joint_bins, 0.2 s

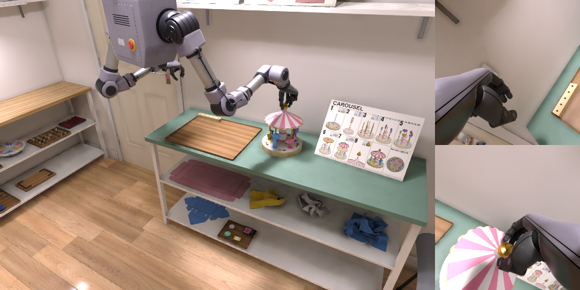R joints 12 18 97 19 -72 -2, 543 -375 252, -1 -2 -100, 100 6 -1, 36, tips 15 21 124, 23 72 125, 5 72 126, -11 40 65, -27 38 59. L joints -28 10 136 0 -50 0, 381 303 305, 36 12 -93, -93 13 -35, 25, tips 15 -27 124, 22 -67 125, 5 -67 125, -11 -40 66, -27 -37 59. Torso joints 730. Base. Camera -674 -1148 885, 58 62 -52, 71 -70 -4

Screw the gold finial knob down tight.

140 147 112 198 116 41 95 128 128 128 128 128 128 128 128 128 128 128 128 128 128 128 128 128 128 128 128 128 66 128 128 128 128 128 128 128 128 128 128 128 128 128 128 128 128 128 128 128
